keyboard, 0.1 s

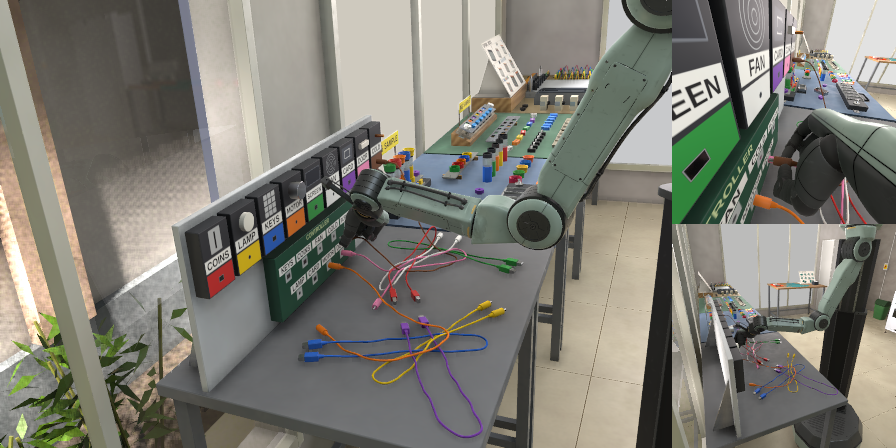R -17 596 1399, -45 85 26, 51 0 86, 0, tips 20 42 128, 24 68 131, 8 54 74, -14 52 67. Base. Camera 1550, -3 36 93, 100 8 0

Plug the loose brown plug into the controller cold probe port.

> a3 w2 i1 j1 x1
